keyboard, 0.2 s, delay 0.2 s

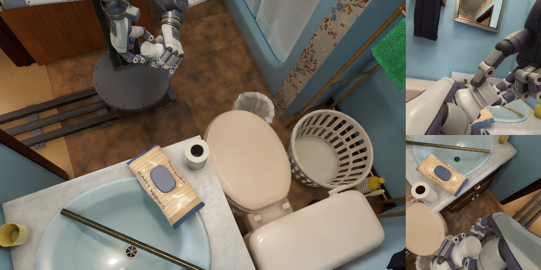R -107 733 528, 61 76 23, -54 61 -59, 35, tips 14 21 124, 24 71 125, 6 71 125, -10 43 56, -22 42 51. L -93 797 505, -53 52 -67, -56 38 74, 13, tips 17 -6 125, 20 -38 114, 5 -30 95, -9 -25 91, -37 -67 113. Base. Camera 1826, 7 94 35, 100 -7 0

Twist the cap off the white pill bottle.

R> a5 r6 s2 x15 L> x13 thumb 2 -3 0 index 0 -4 3
